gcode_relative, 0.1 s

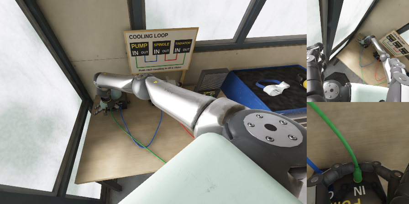R 710 -104 883, 18 2 -98, 47 88 10, 8, tips 0 -15 128, 23 102 130, 0 10 129, -23 103 129. L 186 229 1621, 77 -18 -61, 8 -92 38, 126, tips 0 76 145, 23 -74 147, 0 -74 147, -23 -74 147. Base. Head -36 49. Camera 116 -45 1569, 53 -39 -75, -59 -81 0

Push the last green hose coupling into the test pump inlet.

T1 G91 G1 X-1.2 Y0.1 Z1.1 A0.0 B0.0 C0.0 S38.9
T1 M100 (thumb) 0.0 -5.0 0.0
T1 M100 (middle) 0.0 4.1 -1.0
